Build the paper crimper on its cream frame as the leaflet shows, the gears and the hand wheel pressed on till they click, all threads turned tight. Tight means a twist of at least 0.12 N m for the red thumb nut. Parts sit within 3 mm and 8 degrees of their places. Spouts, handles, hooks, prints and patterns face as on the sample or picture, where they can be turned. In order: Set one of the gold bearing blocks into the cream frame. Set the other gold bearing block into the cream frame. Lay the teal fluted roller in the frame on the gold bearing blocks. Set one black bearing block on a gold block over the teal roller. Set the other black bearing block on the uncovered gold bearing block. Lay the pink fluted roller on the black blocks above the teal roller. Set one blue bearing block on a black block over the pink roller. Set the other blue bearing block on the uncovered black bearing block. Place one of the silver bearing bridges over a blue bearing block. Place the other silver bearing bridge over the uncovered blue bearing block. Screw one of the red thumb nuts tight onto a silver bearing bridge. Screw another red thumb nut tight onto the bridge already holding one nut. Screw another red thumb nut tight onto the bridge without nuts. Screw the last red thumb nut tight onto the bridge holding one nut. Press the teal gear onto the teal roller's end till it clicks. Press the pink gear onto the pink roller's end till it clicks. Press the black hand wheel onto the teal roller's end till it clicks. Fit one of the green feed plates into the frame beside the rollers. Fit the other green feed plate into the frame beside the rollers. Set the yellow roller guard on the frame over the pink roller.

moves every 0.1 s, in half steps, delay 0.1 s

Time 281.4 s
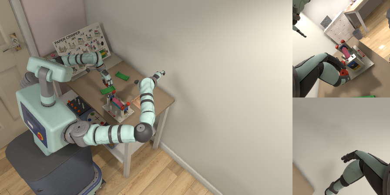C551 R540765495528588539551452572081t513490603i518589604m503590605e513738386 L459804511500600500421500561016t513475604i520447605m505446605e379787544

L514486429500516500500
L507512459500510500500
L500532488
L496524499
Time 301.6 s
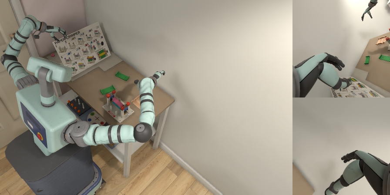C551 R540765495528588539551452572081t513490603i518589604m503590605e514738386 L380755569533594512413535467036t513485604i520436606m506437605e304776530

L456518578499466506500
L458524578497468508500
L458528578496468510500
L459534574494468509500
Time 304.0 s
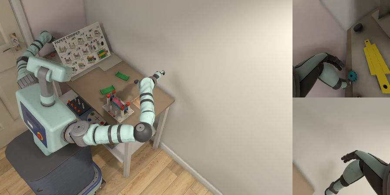C551 R540765495528588539551452572081t513490603i518589604m503590605e513738386 L345830632500600500484500401036t513485604i520436606m506437605e321789538

hold
L498496498
L498498498
L501508496
L503518494502500500500
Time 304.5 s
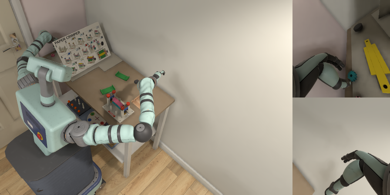C551 R540765495528588539551452572081t513490603i518589604m503590605e513738386 L345830632500600500484500401036t513485604i520436606m506437605e321789538

L501522496
L501522496
L501520496
L501516496
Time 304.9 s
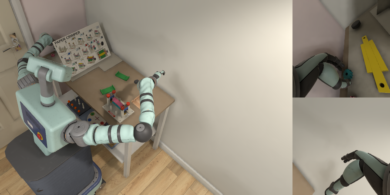C551 R540765495528588539551452572081t513490603i518589604m503590605e513738386 L346836632500600500484500401036t513485604i520436606m506437605e321791538

L501508496
hold
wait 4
L501494496
hold
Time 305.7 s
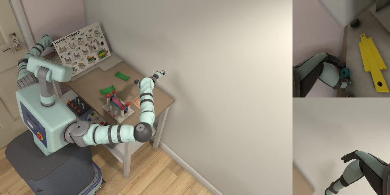C551 R540765495528588539551452572081t513490603i518589604m503590605e513738386 L346838632500600501484500401036t513485604i520436606m506437605e322792537

hold
L501496496
hold
Lt500498500i500504500m500502500
Lt500495500i500506500m500505500
hold
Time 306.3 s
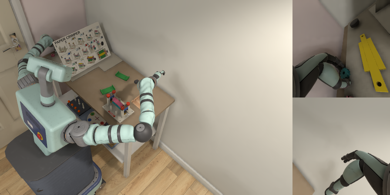C551 R540765495528588539551452572081t513490603i518589604m503590605e513738386 L346838631500600501484500401034t513484604i520438606m506437605e322792537

Lt500496500i500506499m500505500
Lt500497500i500506499m500505500
Lt500497500i500505500m500505500
Lt500501500i500499500m500505500
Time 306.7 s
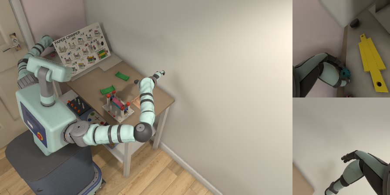C551 R540765495528588539551452572081t513490603i518589604m503590605e513738386 L346838631500600501484500401023t513480604i520445605m506444605e322792537

Lt500498500i499500500m500501500
Lt500491498i499503499m499502499
Lt501487497i500505499m499503498
Lt500490498i500504499
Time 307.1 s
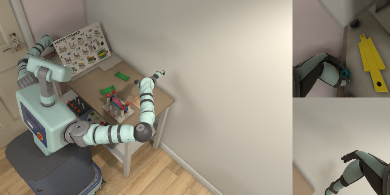C551 R540765495528588539551452572081t513490603i518589604m503590605e513738386 L346838631500600501484500401021t513478604i519445605m505444605e322792537

Lt501490498i500505499m500505498
hold
Li499506498m500506498
hold
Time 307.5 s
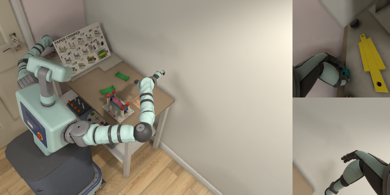C551 R540765495528588539551452572081t513490603i518589604m503590605e513738386 L346838631500600501484500401021t513478604i520445605m505445605e322792537

L500492498
L500468498
L499442496502502500500
L501426496502506498500t500489497i499505499
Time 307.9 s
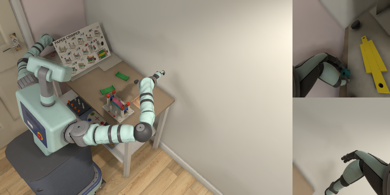C551 R540765496528588539551452572081t513490603i518589604m503590605e513738386 L346834632500600501484501401021t513478604i520446605m505445605e321791537

L503418496504510499500
L507412497506512499500
L511406496506514499500
L515400492509516497500
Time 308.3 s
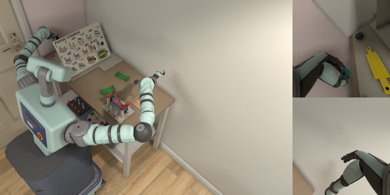C551 R540765495528588539551452572081t513490603i518589604m503590605e513738386 L347816632501600504476504403021t513478604i520445605m505445605e318785538

L522398488509518495500
L529398483509518495500t501488497i500506498
L534402479509520497500m500506498e505474507
L541406472511522496500t501486496i499507498m500507498
